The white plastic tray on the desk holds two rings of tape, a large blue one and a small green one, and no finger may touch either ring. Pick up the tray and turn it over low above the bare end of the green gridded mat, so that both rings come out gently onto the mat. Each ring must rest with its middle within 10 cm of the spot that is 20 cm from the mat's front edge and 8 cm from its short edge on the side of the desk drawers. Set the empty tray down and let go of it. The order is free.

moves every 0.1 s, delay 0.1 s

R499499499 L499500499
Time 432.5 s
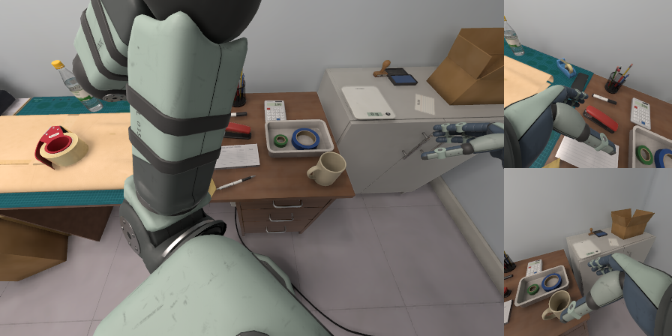C557 R589565303443566549571509570081t513490603i518589604m503590605r489590602e602529192 L470582361571560536564467431081t513510603i518411604m503411605r489410602e493507295

R499498499 L499498499
R499494499e500495501 L499494499e501495500
R499489499e500489501 L499489499e501490501
R499483499e501484501 L499484499e501484502
R499479499e501480501 L499480499e501481501
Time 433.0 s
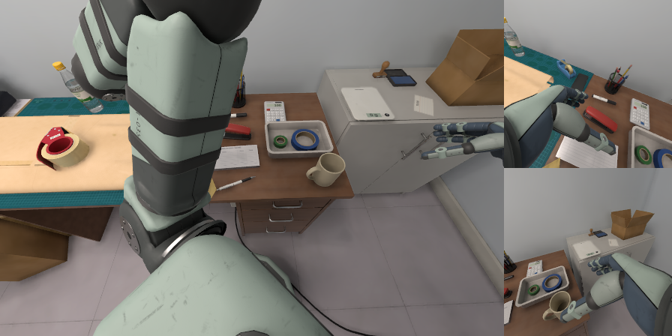C557 R589564303443566549571509570081t513490603i518589604m503590605r489590602e602528192 L470582361571560536564467431081t513510603i518411604m503411605r489410602e493507294

R500475499e500478501 L500475500e502479498
R500473499e499477501 L500473500e503479496
R499476499e499478501 L499475499e502479498
R499479499e500479501 L499478499e501480501
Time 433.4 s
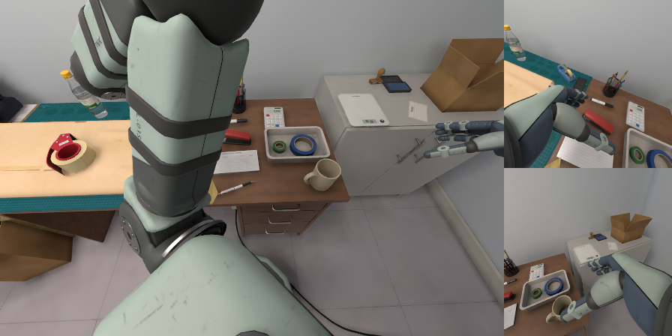C557 R589563303443566549571509570081t513490603i518589604m503590605r489590602e602527191 L470581361571560536564467431081t513510603i518411604m503411605r489410602e494506293

R499479500e500479501 L499479499e500480501
R499478500e500479501 L499479499e501480500
R499480499e501480501 L499480499e500480501
R499479499e501480501 L499479499e501480501
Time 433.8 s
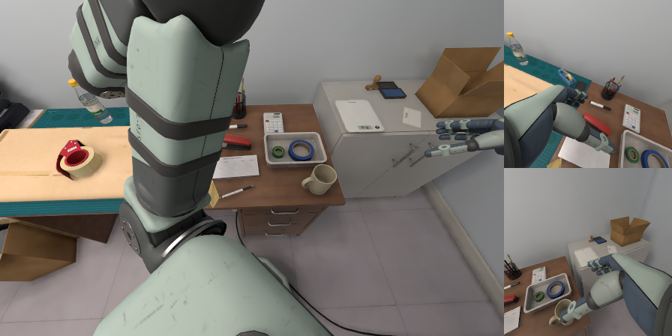C557 R589563304443566549571509570081t513490603i518589604m503590605r489590602e601528192 L470581361571560536564466431081t513510603i518411604m503411605r489410602e494507293

R499478499e500479501 L499478499e501480501
R499479499e500479501 L499479499e501480501
R499479499e500480501 L499479499e501480501
R499480499e501481501 L500481499e500480502
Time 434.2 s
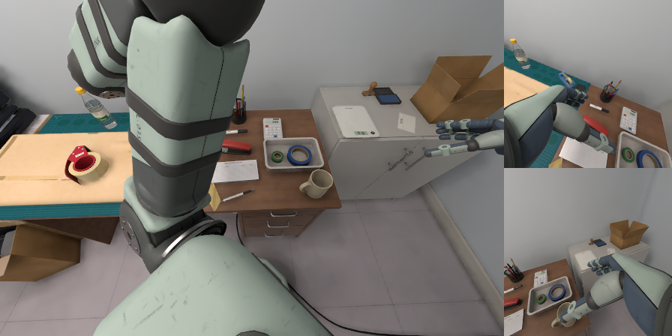C557 R589563303443566549571509570081t513490603i518589604m503590605r489590602e601527192 L470580361571560536564467431081t513510603i518411604m503411605r489410602e494506293

R500478499e500479501 L500479499e501479501
R500479499e500479501 L499479499e501479501
R499478499e500479501 L499477499e501479500
R499478499e500479501 L499478499e501479501
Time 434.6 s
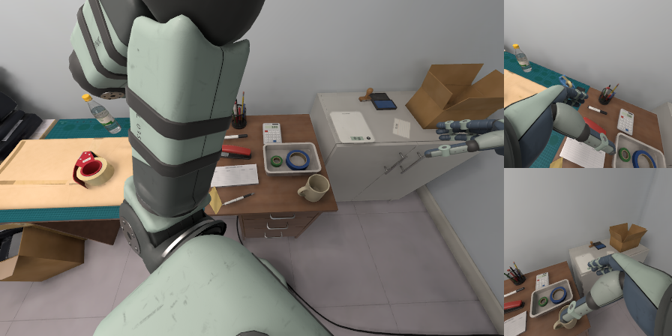C557 R590563303443566549571509570081t513490603i518589604m503590605r489590602e601528191 L470581361571560536564467431081t513510603i518411604m503411605r489410602e494507293

R499478499e500479501 L499478499e501479501
R499478499e500479501 L499479499e500479502
R499480499e501479501 L499480500e500479502
R499483499e502481501 L499483499e500480505
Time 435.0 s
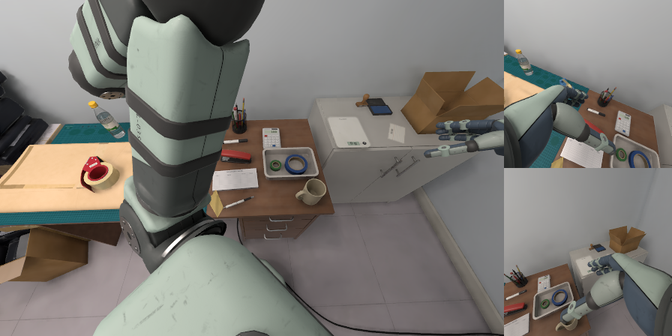C557 R589563303443566549571509570081t513490603i518589604m503590605r489590602e602527192 L470581361571560536564467431081t513510603i518411604m503411605r489410602e494505293

R499487499e502485502 L499487499e500484505
R499492499e501491501 L499493499e500492503
hold
hold
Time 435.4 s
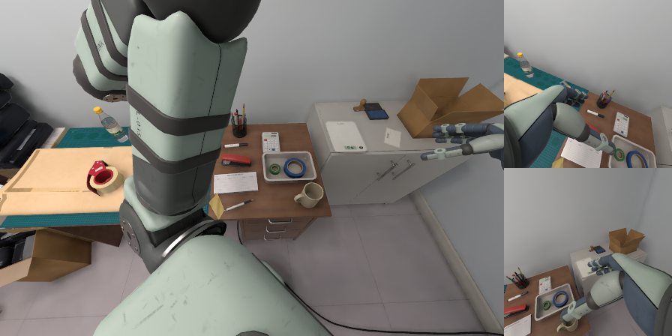C557 R589565303443566549571509570081t513490603i518589604m503590605r489590602e602529192 L470583361571560536564467431081t513510603i518411604m503411605r489410602e493507295

hold
hold
L501502500499502501500r500503500
L503508501498504503500t500492502i500504501m500502500r500505500
L507515502496506506500t500499500i500501500m500501500r500501500
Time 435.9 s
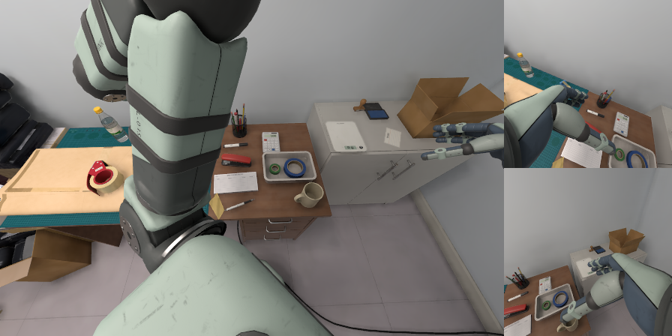C557 R589565303443566549571509570081t513490603i518589604m503590605r489590602e602529192 L471583361571561535563466430081t513510603i518411604m503411605r489411602e493507295

L510521502495508508500t500497501i500503501m500504500r500502500
L515528502496511509500t500497500i500504500m500505500r500504500
L519533502497514510500t500495500i500506500m500505500r500505500
L523535501499516510500t500495500i500505500m500505500r500505500
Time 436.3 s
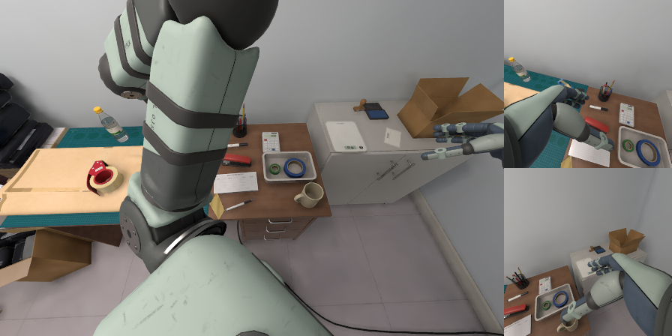C557 R589565303443566549571509570081t513490603i518589604m503590605r489590602e602529192 L475592361568570523558469425078t513506605i518415605m503414605r490415602e497511301

L526537499502517508500t500492501i500504501r500505500e516523523
R499499499 L529537497505517506500t501478500i500512501m500508500
L531538496506517505500t500499500i500503500m500502500
L532537496508516504500t500503499i500501499m500504500r500503500
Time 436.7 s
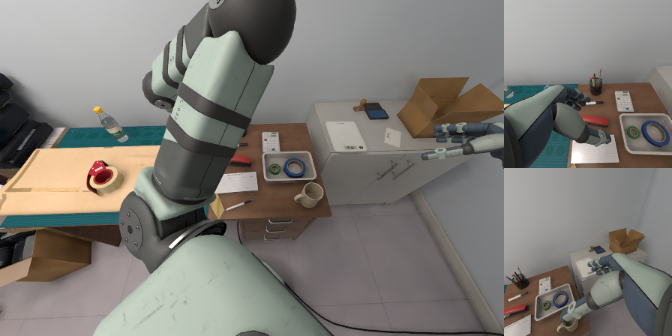C557 R589565303443566549571509570081t513490603i518589604m503590605r489590602e602529191 L484607361562578510544476413065t513498605i518421606m503419605r490421602e503520310

L533538496510516503500t500497499i500501500m500504500r500505500
L534538495511515502500t501481498i500509500m500508500
L535538495512514502500t500501500i500501500m500502500r500502500e513540520
L536539495514513501500t499505500i500501499m500503500r500503500e516545518
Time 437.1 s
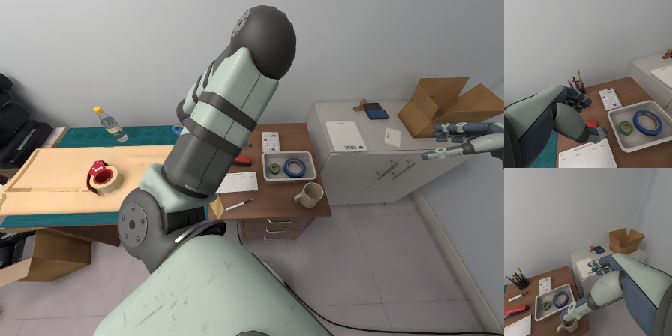C557 R589565303443566549571509570081t513490603i518589604m503590605r489590602e602528191 L499623359559580505522490403052t513491605i518427606m504425605r490425602e507532319

L537539494514513500500t499505500i500501499m500504500r500505500e516548514
L536540494515511500500i500503500r500505500
L536540494516510500500t500499500i500501500m500501500r500501500
L536540494516509500500t500497500i500503500m500503500r500503500
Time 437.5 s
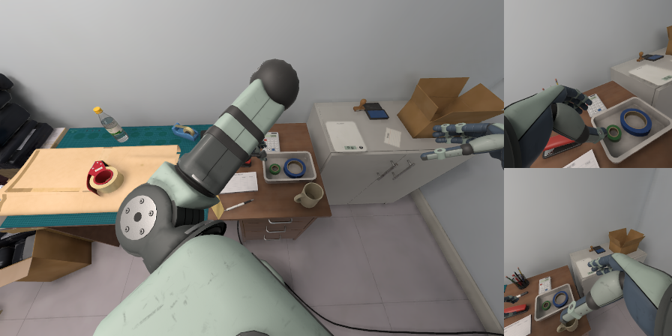C557 R589565303443566549571509570081t513490603i518589604m503590605r489590602e602529191 L516643357559580511501512401046t513490605i518431605m504431605r490430602e514553325

L536539494516508500500t500496500m500501500r500503500
L536538495517507499500t501486498i500508499m500505499
L535537496517505498500t500499500i500501500m500501500
L531534497514504498500t500503500m500501500
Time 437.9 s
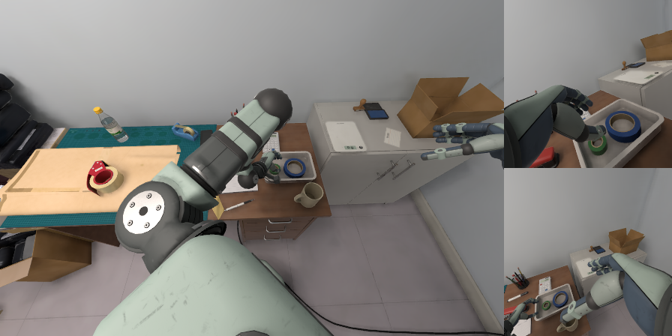C557 R589565303443566550571509570081t513490603i518589604m503590605r489590602e602529191 L533660355562576522489536407037t513484604i518435605m504434605r490433602e513569329

L526529497512503499500
L520521497509502499500
L513514497506501499500
L506507498
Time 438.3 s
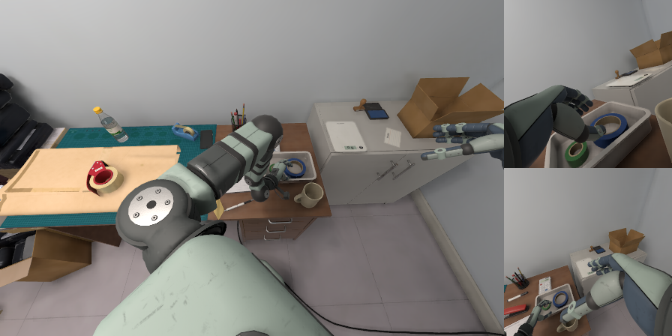C557 R589565303443566549571509570081t513490603i518589604m503590605r489590602e602528191 L543672354564570532486552416039t513486604i518435605m504435605r490434602e511586329

L501502499501500500500
hold
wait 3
L499498499
hold
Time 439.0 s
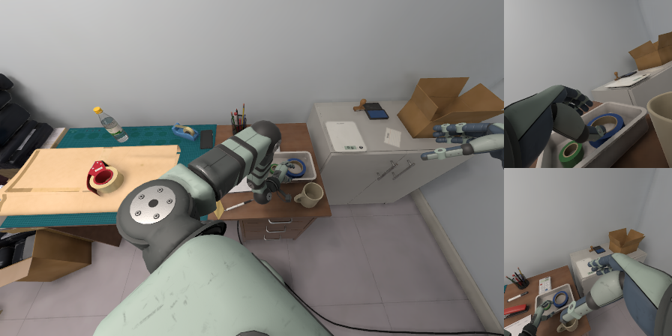C557 R589565303443566549571509570081t513490603i518589604m503590605r489590602e602529191 L546675354565568534486555418039t513487604i518435605m504435605r490434602e510589329

hold
hold
L498503499500500502500
L496507499500500503500
L495513500499499505500
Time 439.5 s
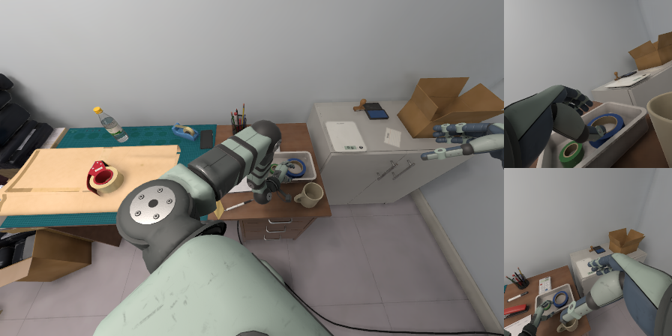C557 R589565303443566549571509570081t513490603i518589604m503590605r489590602e602529191 L546675354564569534485555418039t513487604i518435605m504435605r490434602e510588329

L495518500499499507500t500499500i500502500m500502500r500502500
L495522499499499508500t500496500m500501500r500503500
L496524499499499507500t501488498i500506499m500503499r500505500
L497523499499499505500t500498500i500502500m500502500r500502500
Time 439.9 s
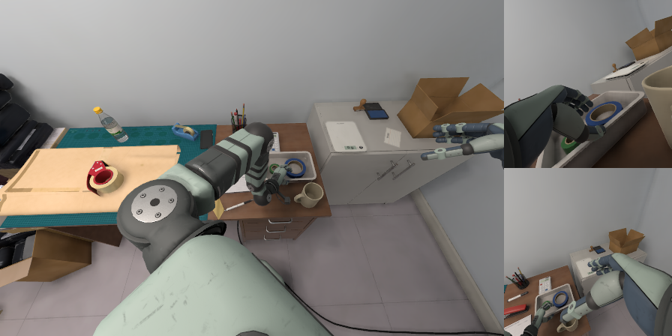C557 R589565303443566549571509570081t513490603i518589604m503590605r489590602e602529191 L544681354558574534482553417038t513486604i518435605m504436605r490435602e505593331

L498519499499500504500t500498500i500504500m500504500r500504500
L499515499499500503500t499500501i500503501m500504501r500504500
L499511500t500498500i500501500m499500500
L499506500500499501500t501487497i500506498m500503499
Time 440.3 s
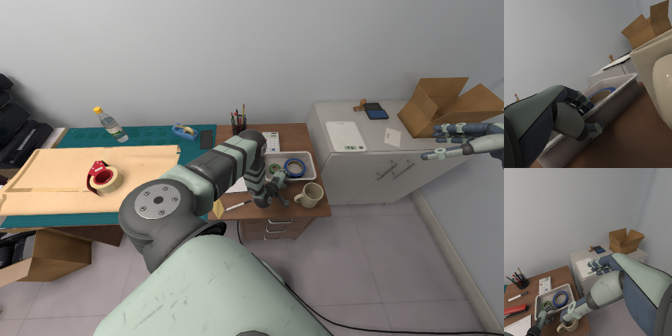C557 R589565303443566549571509570081t513490603i518589604m503590605r489590602e602528191 L543692354551579534478550416028t513480604i518441605m504440605r490440602e501599331

Lt500500501i500501500m500502500
L499499499t500496500i500503500m500502500
Lt501489497i500507499m500504499r500505500
Lt499500500i500500501m500502500r500503500
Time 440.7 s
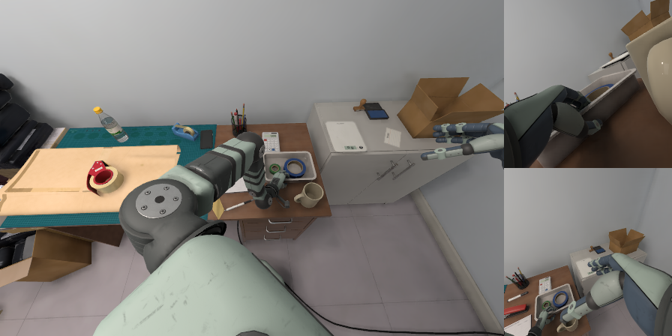C557 R589565303443566549571509570081t513490603i518589604m503590605r489590602e602528191 L543693354550579534478550416021t513476604i518443605m503442605r490442602e500601331

Lt499500501i500501501m500504501r500505500
Li500502501m500503501r500505500
Lt500499501i500505500m500505500r500505500
Lt500497501i500506500m500505500r500505500
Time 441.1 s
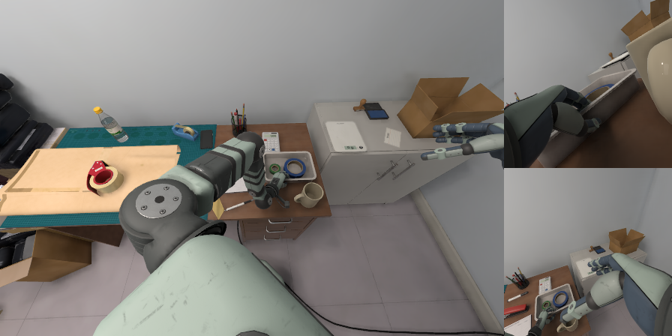C557 R589565303443566549571509570081t513490603i518589604m503590605r489590602e602529191 L543693354550579534478550416014t513472604i518447606m503446605r490447602e500601331

Lt500496500i500506500m500505500r500505500
Lt500495500i500506500m500505500r500505500
Lt500494500i500501500m500505500r500505500
Lt500499500i500500499m500505500r500504500
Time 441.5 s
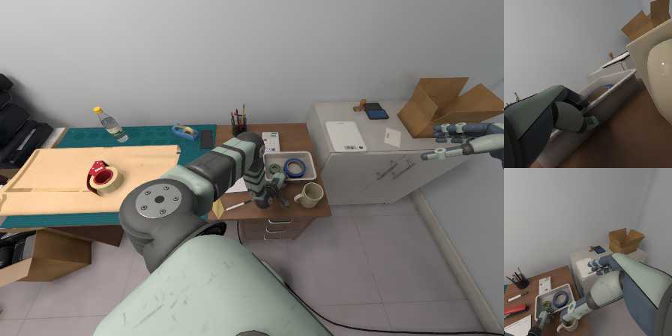C557 R589565303443566549571509570081t513490603i518589604m503590605r489590602e602528191 L543693354550579534478550416006t513470605i518451606m503451605r490453602e500601331

Lt500494498i500507498m500501499r500504500
Lt502479491i499516494m500504497r500504500
Lt504466481i498524489m501507495
Lt505461475i498527486m501509495
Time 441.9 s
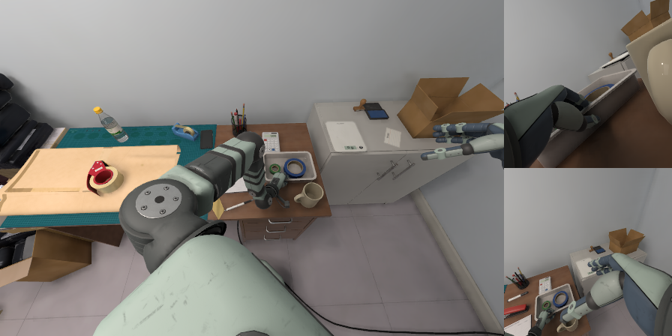C557 R589565303443566549571509570081t513490603i518589604m503590605r489590602e602529191 L543693354550579534478550416000t513467605i518452606m503456604r490459603e500601331

Lt505464476
hold
Lt504465477i498526486m499509495
hold
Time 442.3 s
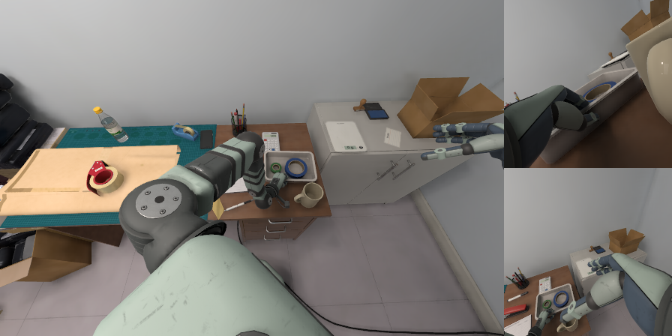C557 R589565303443566549571509570081t513490603i518589604m503590605r489590602e602528191 L543693354550580534478549416000t514464604i517453606m505457604r490460602e500601331

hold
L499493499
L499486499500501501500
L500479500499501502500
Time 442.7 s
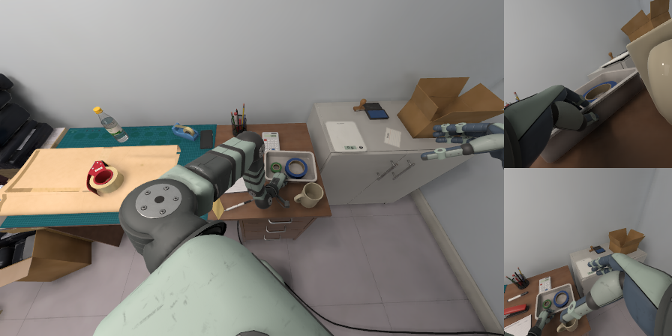C557 R589565303443566549571509570081t513490603i518589604m503590605r489590602e602528191 L543693354550580534478549416000t514464604i518453606m502458603r490460602e500600331

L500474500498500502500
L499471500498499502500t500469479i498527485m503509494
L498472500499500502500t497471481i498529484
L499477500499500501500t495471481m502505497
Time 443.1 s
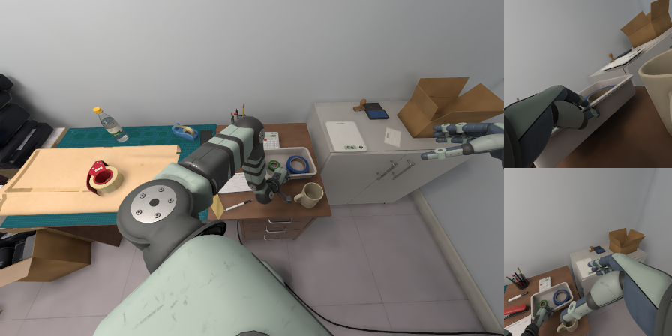C557 R589565303443566549571509570081t513490603i518589604m503590605r489590602e602528191 L543683354548582531477546414000t520460602i517452606m502461602r490460602e499589336

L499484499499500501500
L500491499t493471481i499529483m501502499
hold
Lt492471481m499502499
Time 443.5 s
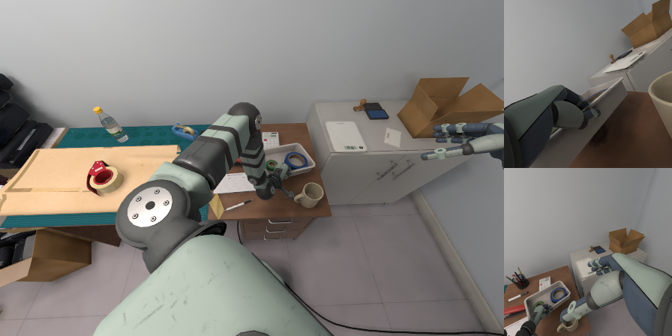C557 R589565303443566549571509570081t513490603i518589604m503590605r489590602e602529191 L543676354546584529476544413000t521460602i517453606m505462601r490460602e497582338

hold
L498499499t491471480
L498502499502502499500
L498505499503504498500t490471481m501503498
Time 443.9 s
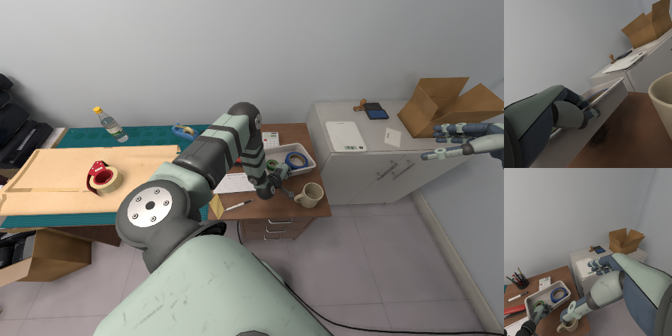C557 R589565303443566549571509570081t513490603i518589604m503590605r489590602e602528191 L543676354546584529476544413000t521460602i517453606m503462601r490460602e497582338

L497508499503507497500t489472481i499528484
L496511500504509496500
L495512500504509496500
L495513499504509496500t489471480m500502499
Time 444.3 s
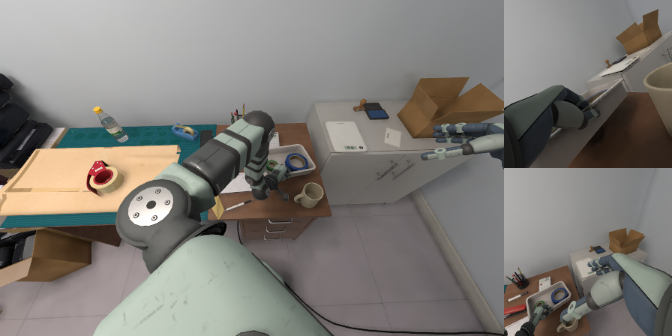C557 R589565303443566549571509570081t513490603i518589604m503590605r489590602e602528191 L542680354552580528470548418000t520461602i516453606m504462601r490460602e507585332

L496512499504509496500
L496513499504510495500i498527485
L496515500504509496500
L497518499504507496500
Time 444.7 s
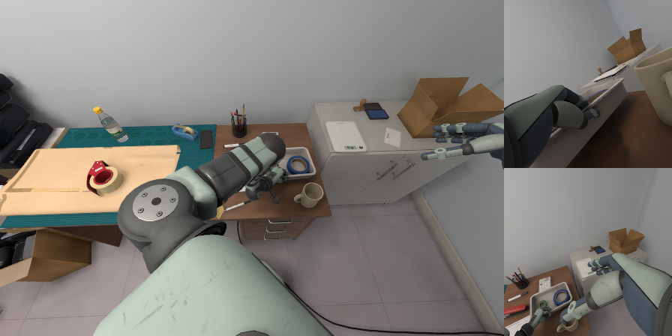C557 R589565303443566549571509570081t513490603i518589604m503590605r489590602e602528191 L541685354561576524462554425000t520461602i517453606m505462602r490460602e514596323

L497516499503505497500
L497514499501504498500t493476485i498521490m500502498
L498508500t496492497i500508498m500501500
Lt500501500i499500500m500499500
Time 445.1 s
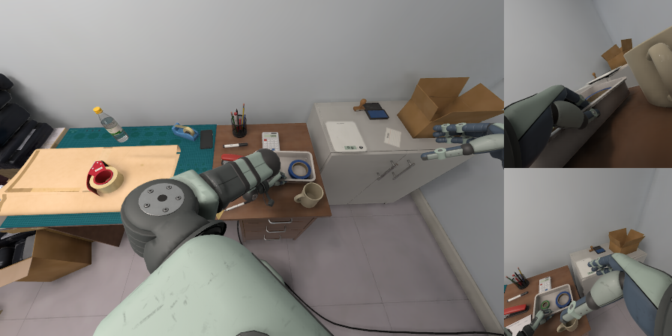C557 R589565303443566549571509570081t513490603i518589604m503590605r489590602e602528191 L540693354566572520458558431000t521461603i518452606m505461602r490460602e511607319

L499499499t499501500i499500500r500499500
Li500500499m500499500r500498500
Lt498501500m500499500r500498500
Lt498503500i500498499m500496500r500496500
Lt495509501i500494499m500491501r500493500
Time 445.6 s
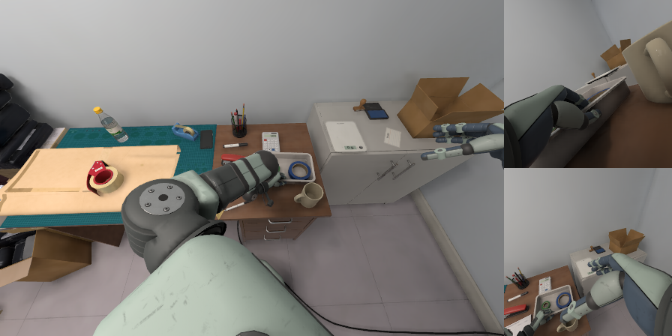C557 R589565303443566549571509570081t513490603i518589604m503590605r489590602e602529191 L540693354566572520457558431000t522463603i518450606m505460602r490459602e510608320

Lt492513501i500494499m500490502r500489500
Lt492511501i500497499m499492502r500490500
Lt495505501m499495502
Li500501500
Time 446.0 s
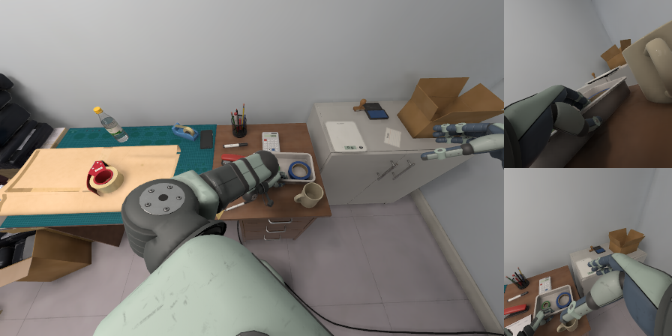C557 R589565303443566549571509570081t513490603i518589604m503590605r489590602e602529191 L540693354566572520458558431012t516472604i517445605m505450604r490450602e510608320

Lt500502501i500499501m500496501r500497500
L500499500500498501500t500502500m500497500
L500499500499495502500i500499500
L501500499499492504500t500502500i500498500m500497500r500498500e494490512
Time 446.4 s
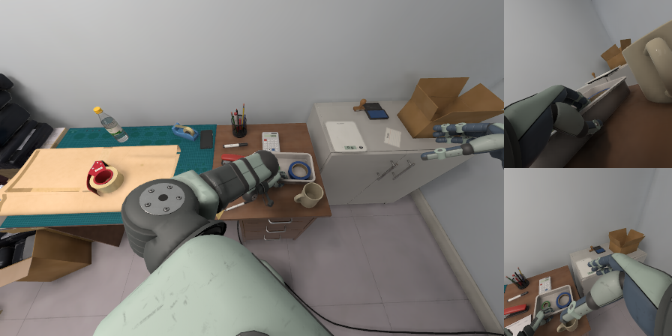C557 R589565303443566549571509570081t513490603i518589604m503590605r489590602e602529191 L540693354566572521458558430020t513477605i517444606m504445605r490444602e510607320

L501500499498490505500t500502500
L502500499498489505500
L503500499497487506500
L503500499497487506500
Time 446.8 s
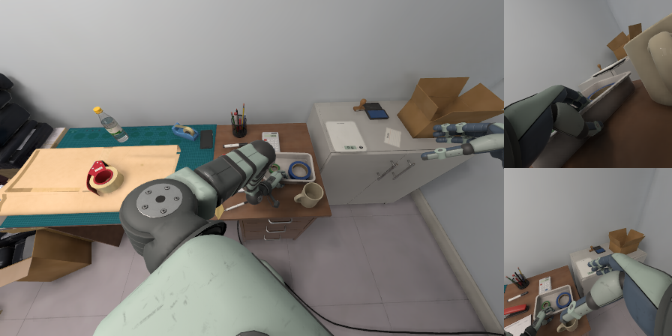C557 R589565303443566549571509570081t513490603i518589604m503590605r489590602e602528191 L541693354559576527464554424023t513478605i517443605m504442605r490442602e507602326

L503499499498489505500
L502499499498492504500
L501499499498495502500
L500499499499497501500
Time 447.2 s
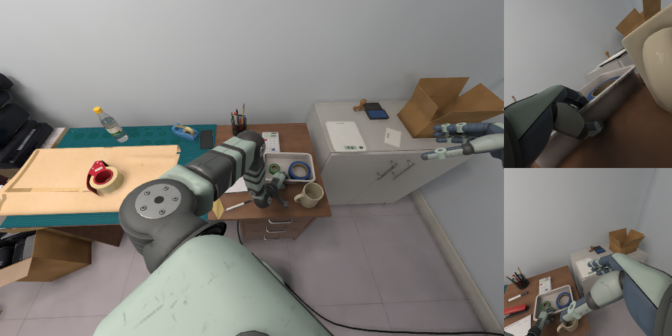C557 R589565303443566549571509570081t513490603i518589604m503590605r489590602e602528191 L542694354546582533474549417024t513479604i517442606m504442605r490442602e500599332

hold
hold
hold
L500500498500504499500t500497500i500503500m500503500r500503500
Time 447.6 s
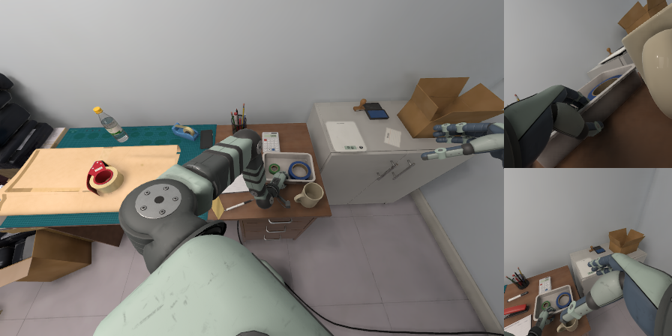C557 R589565303443566549571509570081t513490603i518589604m503590605r489590602e602528191 L542694354544583534476548415024t513479604i517442606m504442605r490442602e498599333

L499499497499506499500t501492499i500504499m500502500r500506500
L499499498499504499500t500498500i500502500r500501500
L499499499t500497500i500504500m500503500r500503500
Lt499497500i500504500m500505500r500505500
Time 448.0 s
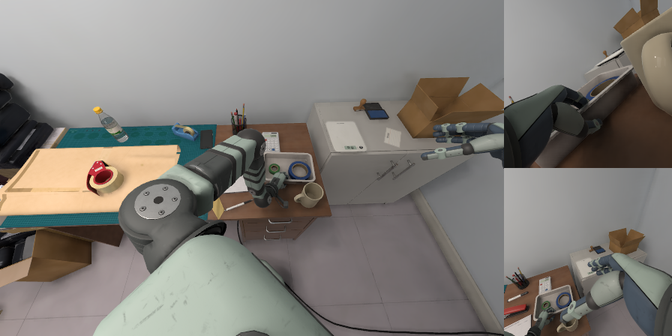C557 R589565303443566549571509570081t513490603i518589604m503590605r489590602e602528191 L542694353547583531472547416017t513475604i517445605m504444605r490446602e501598332

Li500505500
Lt500496500i500505500m500505500r500506500
Lt500496500i500505500m500505500r500506500
Lm500505500r500506500
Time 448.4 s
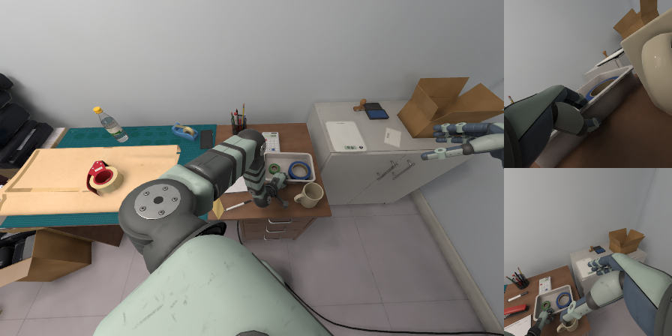C557 R589565303443566549571509570081t513490603i518589604m503590605r489590602e602528191 L542694353547583530471547416009t513471604i517450606m504449605r490451602e501598332

Lt500496500i500500499m500505500
Lt500501500m500505500
Lt501492497i500507498m500502499r500503500
Lt503477489i499517494m500505496
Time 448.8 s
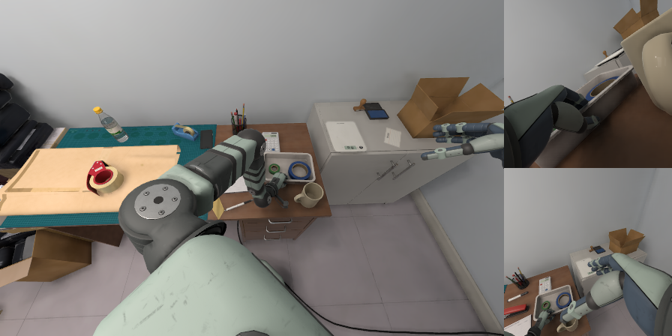C557 R589565303443566549571509570081t513490603i518589604m503590605r489590602e602528191 L542694353547583530471547416003t513469605i518451605m504456606r490457603e501598332

Lt505466479i498523489m500508494
Lt505466478i498524487m500508495
Li498524487
Lt504468480i498524487
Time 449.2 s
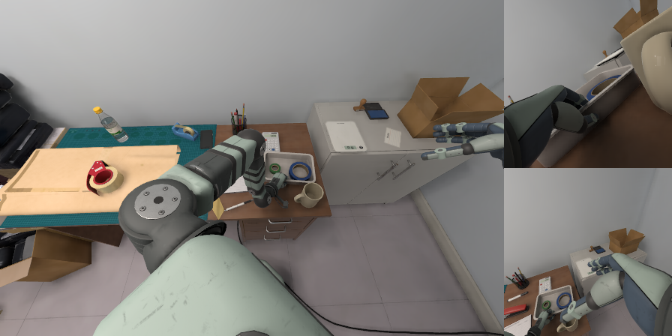C557 R589565303443566549571509570081t513490603i518589604m503590605r489590602e602528191 L542694353547583530471547416000t514464603i518453605m502458603r490459603e501599332

L499499500501501500500m502508495
hold
hold
L500492499500500500500
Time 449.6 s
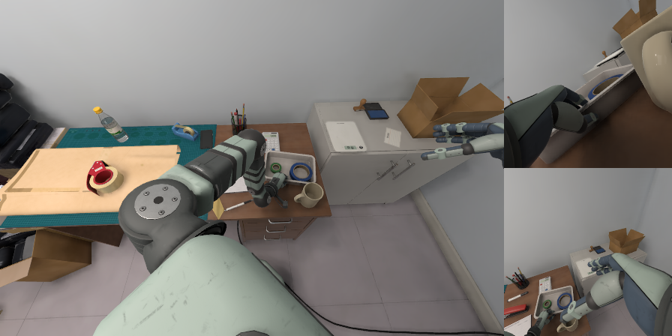C557 R589565303443566549571509570081t513490603i518589604m503590605r489590602e602528191 L542694353547583530471547417000t514464603i517453605m501458603r490460603e501598332

L499484499499500501500
L499478500499499502500
L499475499499500502500t503469480i499525487m503509495
L499474499499500502500
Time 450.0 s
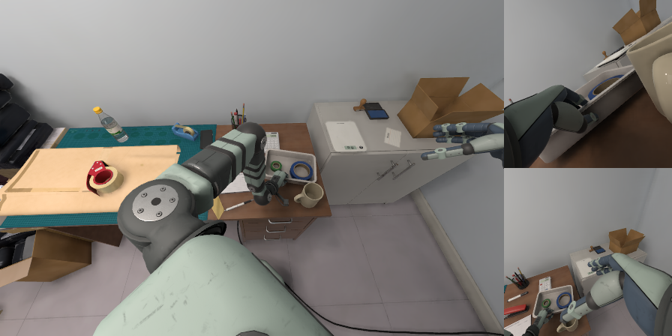C557 R589565303443566549571509570081t513490603i518589604m503590605r489590602e602528191 L542689353545584529470545416000t514464603i517453605m501458603r490460603e501593334

L499475500499500502500
L499478500499500501500
L499482500499500501500
L500489500
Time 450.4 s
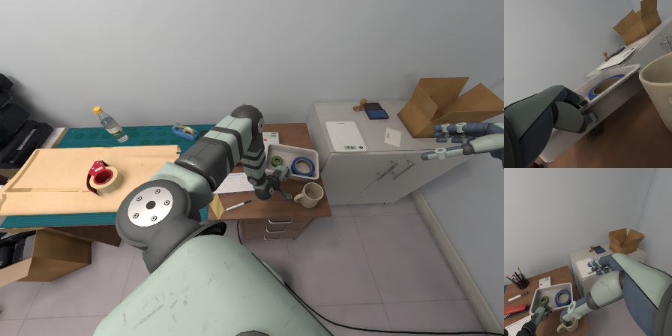C557 R589565303443566549571509570081t513490603i518589604m503590605r489590602e602528191 L542679353543586527469542415000t513464603i517454605m502457604r490459603e499582338

Lm503510493r500501499
hold
L499499499
L498498499t503469480m503510494r501506497
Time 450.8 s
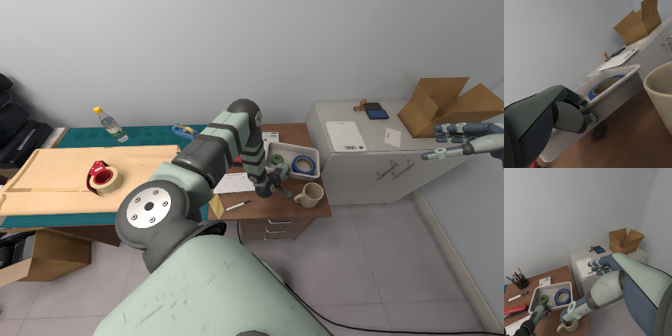C557 R589565303443566549571509570081t513490603i518589604m503590605r489590602e602528191 L543677353542587526469541414000t513464603i517454605m502458603r489460602e497579338

L494495500500498501500
L488491502499495502500r501504498
L479486504497492503500i499525486r501501499
L471481505495490504500
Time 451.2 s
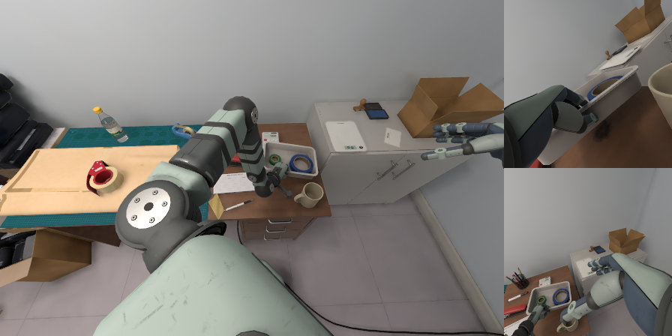C557 R589565303443566549571509570081t513490603i518589604m503590605r489590602e601528191 L540675353540588526471539413000t513464603i517454605m502458603r489461601e493578340

L465477506494488505500r501503499
L461476506493488505500
L464478505494489504500t503469481r501504498
L470483504496491503500
